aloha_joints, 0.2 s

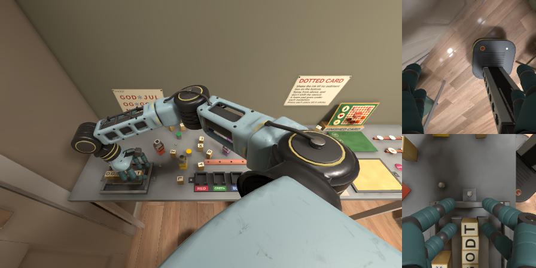R joints 78 13 -96 71 87 -100 -75, 453 -86 58, -27 -27 -92, -71 71 0, 31, tips 19 -24 131, 19 24 131, -19 24 131, -19 -24 131. L joints 148 81 -117 141 119 -103 151, 282 259 297, 0 0 -100, 0 -100 0, 112, tips 19 66 131, 19 -66 131, -19 -66 131, -19 66 131. Torso joints 700. Base. Head -46 50. Camera 107 -54 595, 45 -46 -77, -71 -70 0
[2.590, 1.421, -2.044, 2.464, 2.083, -1.793, 2.638, 1.00, 0.019, 0.066, 0.131, 0.019, -0.066, 0.131, -0.019, -0.066, 0.131, -0.019, 0.066, 0.131, 1.363, 0.222, -1.675, 1.239, 1.524, -1.745, -1.314, 0.28, 0.019, -0.024, 0.131, 0.019, 0.024, 0.131, -0.019, 0.024, 0.131, -0.019, -0.024, 0.131, 0.700, 0.000, 0.000, 0.000, -0.794, 0.873]

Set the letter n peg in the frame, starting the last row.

[2.591, 1.419, -2.043, 2.465, 2.085, -1.792, 2.640, 1.00, 0.019, 0.066, 0.131, 0.019, -0.066, 0.131, -0.019, -0.066, 0.131, -0.019, 0.066, 0.131, 1.401, 0.360, -1.605, 1.407, 1.601, -1.793, -1.097, 0.28, 0.019, -0.023, 0.131, 0.019, 0.024, 0.131, -0.019, 0.024, 0.131, -0.019, -0.024, 0.131, 0.700, 0.000, 0.000, 0.000, -0.793, 0.873]
